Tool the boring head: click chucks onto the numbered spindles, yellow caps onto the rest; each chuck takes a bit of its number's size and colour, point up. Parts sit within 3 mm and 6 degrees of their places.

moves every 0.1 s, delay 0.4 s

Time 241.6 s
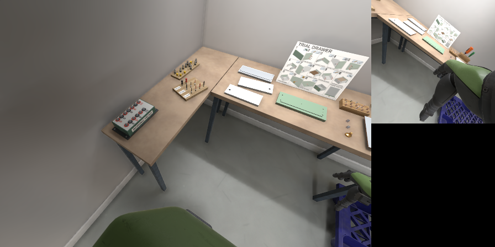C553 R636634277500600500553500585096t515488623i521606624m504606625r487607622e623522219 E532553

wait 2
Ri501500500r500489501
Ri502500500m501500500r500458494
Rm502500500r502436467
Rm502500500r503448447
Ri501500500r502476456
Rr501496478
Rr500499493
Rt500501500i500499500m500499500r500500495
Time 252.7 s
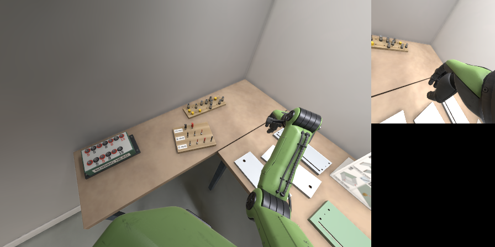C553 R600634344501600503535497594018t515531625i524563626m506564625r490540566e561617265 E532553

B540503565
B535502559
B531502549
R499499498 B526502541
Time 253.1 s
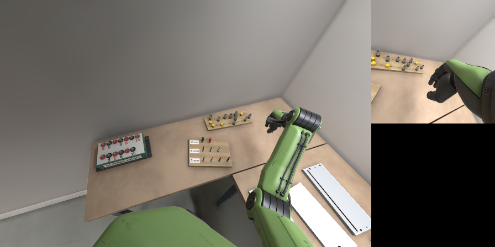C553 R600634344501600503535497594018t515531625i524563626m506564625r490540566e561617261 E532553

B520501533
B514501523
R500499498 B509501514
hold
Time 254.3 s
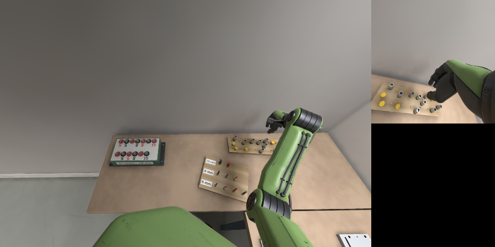C553 R600634343501600503535497594018t515531625i524563626m506564625r490540566e561617261 E532553

R515507499500505500500
R527513498500508500500
R537517497500511500500
R543520496500512500500
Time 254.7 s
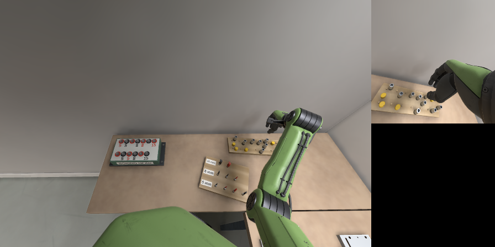C553 R600634343501600503535497594018t515531625i524563626m506564625r490540566e562617261 E532553

R545521496500512500500
R544521495500512500500
R541518496501511500500
R531514496501507499500
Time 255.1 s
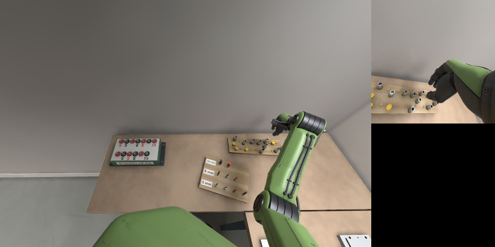C553 R613640342501600502547497588018t515531625i524563626m506564625r490540566e570615259 E532553

R520509497500504499500
R510504498
hold
hold
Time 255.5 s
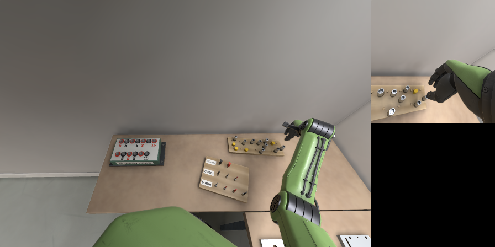C553 R632650341502600502562497579018t515531625i524563626m506564625r490540566e578611258 E532553

hold
R501507500
R502516501
R503529501
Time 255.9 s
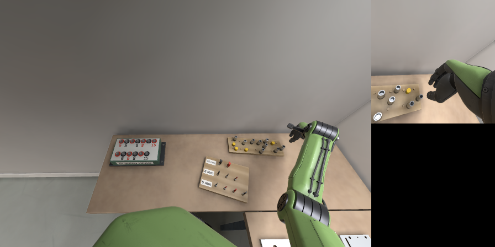C553 R634651340502600502563497578018t515531625i524563626m506564625r490540566e580610258 E532553

R503539501
R501541500
R500534501
R500524501
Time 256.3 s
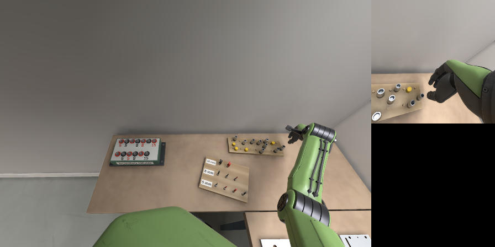C553 R635657341502600502563497578018t515531625i524563626m506564625r490540566e580610258 E532553

R500516500
R500508499
R500502500
hold
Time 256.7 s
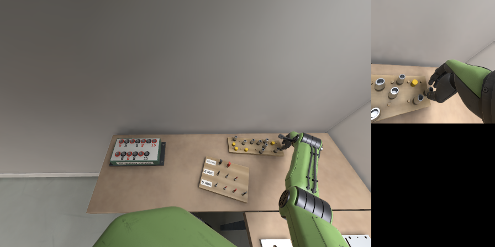C553 R636672341502600502563497578018t515531625i524563626m506564625r490540566e581608261 E532553

hold
R500500500500500500500t500506500i500495500m500496500
hold
Rt500507500i500494500m500496500
Rt500502500i500494500
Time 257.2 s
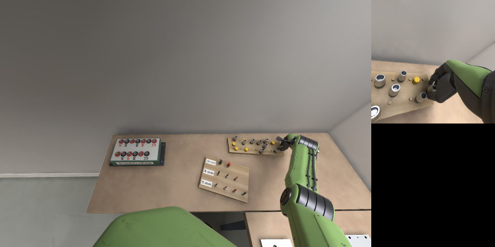C553 R636674341502600502563497578017t515531625i524563626m506564625r490540566e581607261 E532553

Ri499494500m501500500
Rt500501499i499493499
Rt501510497i499497498m500497498r500500499
Rt502515496i498494497m499494498r500500497
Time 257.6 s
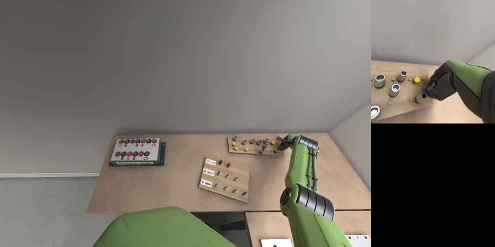C553 R636674341502600502563497578009t515535625i524558626m506561626r490540566e581607261 E532553

R500499500t502512497i499497498m499496499
R500493500t502512497i499494498m500495499r500500497
R500485500t502512496m500493497r500500497
R500472500t501513496i498493498
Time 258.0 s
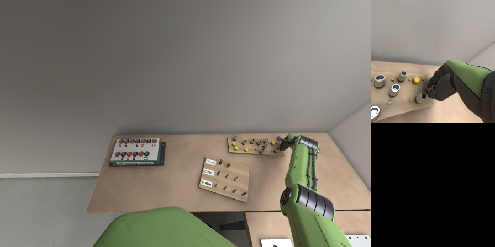C553 R636675341502600502563497578007t514536625i524555626m506560625r490540565e581607261 E532553

R499460500500501500500r500500497
R497451500r500501497
R493449500500499500500t502514495i498494497
R484452501500497500500t502516495i498493497m500491496r500501497
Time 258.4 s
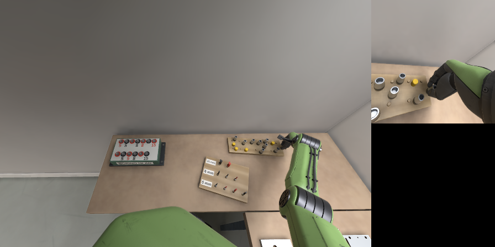C553 R636666341502600502563497578006t514537625i524554626m506561626r490540561e580609259 E532553

R473457503500494500500t502517494
R462468504500491500500t502518493i499492497m499490495r500501498
R457479504499489500500
R464490503499491501500i499493497r500502499
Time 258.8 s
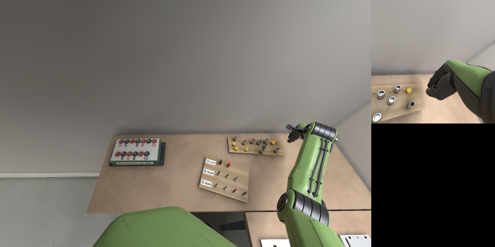C553 R632647341502600503562496578005t514537625i523554625m506561626r490541558e579611258 E532553

R475495503500493500500
R487500501
hold
R499500501
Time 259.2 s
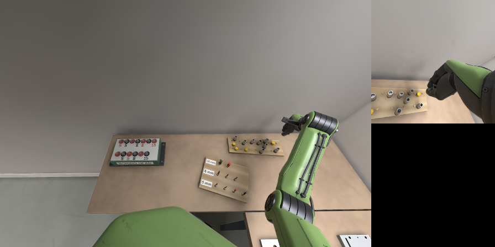C553 R616637342502600503550497587004t514538624i524553625m506561625r490543556e571614259 E532553

hold
hold
hold
B497500503
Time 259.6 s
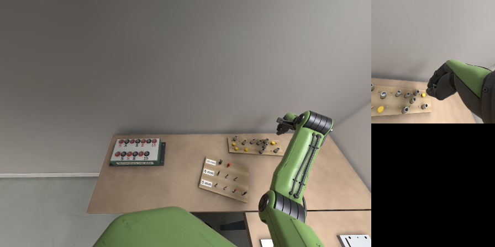C553 R613637342502600503548497588004t514538624i524553625m506561625r490543556e569615259 E532553

B490500513
B480499530
R498498498500500500500t502516494i498495498m500488495 B470498550
R496497499 B461497566
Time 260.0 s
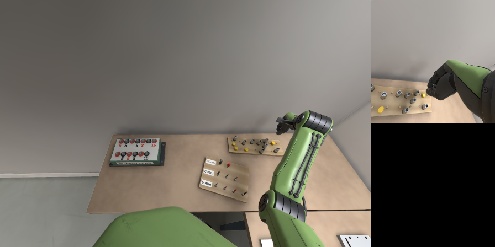C553 R613637342501600503548497588004t514538624i524553625m506561625r490543556e569615259 E532553

B455496575
Rt501514495i499496499m500490495 B451495581
R500500499t501512496i499498499m500491496 B449495582
B449495579
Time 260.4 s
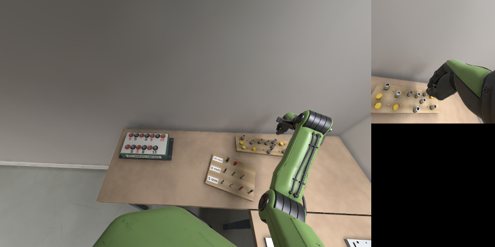C553 R613637343501600503548497588004t514538624i523553625m506561625r490543556e571615260 E532553

Ri499497499 B452495573
B458495565
R501500501 B465496552
R502501501 B474497537
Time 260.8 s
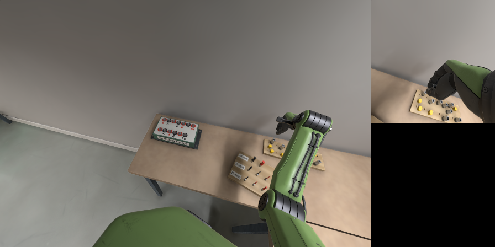C553 R613637343501600503548497588005t513537624i523553625m506561625r490543556e569615260 E532553

R503501500 B484497520
B494498508
R502501501 B501498507
B504498519
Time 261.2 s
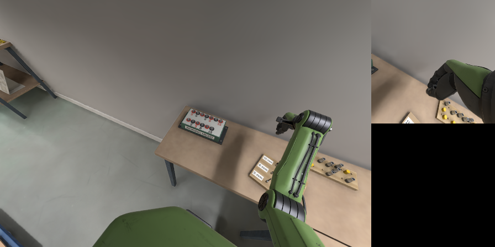C553 R613637343501600503548497588005t513537624i523553625m506561625r490543556e570615260 E532553

R499501502 B505498536
B507498550
B509498560
R499500501 B510498568
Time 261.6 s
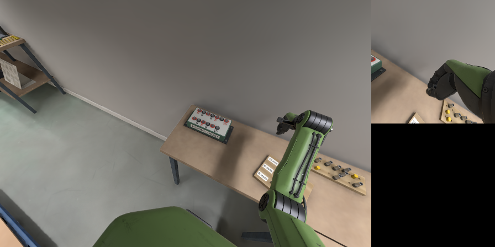C553 R613637342501600503548497588005t513537624i523553625m506561625r490543556e569615258 E532553

B511498575
R500500501t501512496i500498499m500490495 B511499579
B512499582
B512499581
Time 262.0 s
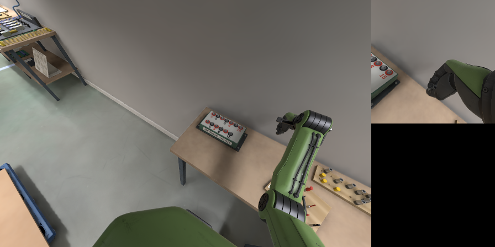C553 R613637342501600503548497588005t513537624i523553625m506561625r490543556e569615260 E532553

R499499500 B512499578
B510499572
B509498563
B508498551
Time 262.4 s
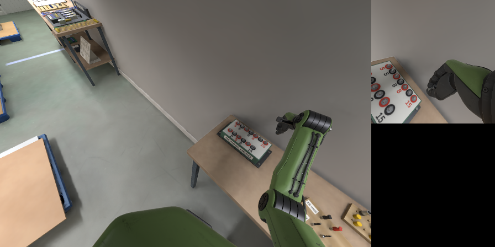C553 R613637343501600503548497588005t513537624i524553625m507561625r490543556e569615260 E532553

R500499499 B506498538
R501500499 B504498525
hold
R501499498
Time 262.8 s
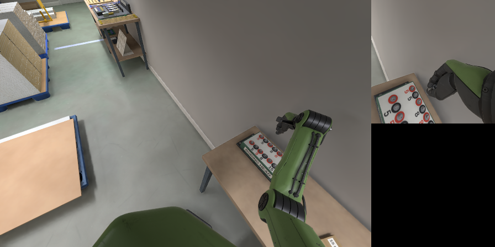C553 R613637343501600503548497588005t513537624i524553625m507561625r490543556e569615260 E532553

R500499498
hold
hold
hold
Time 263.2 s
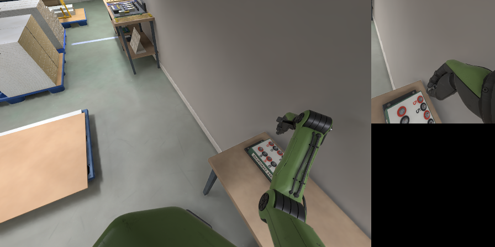C553 R614637342501600503548497588005t513537624i524553625m507561625r490543556e569615259 E532553

hold
hold
R502506500 B500500500
R504513501
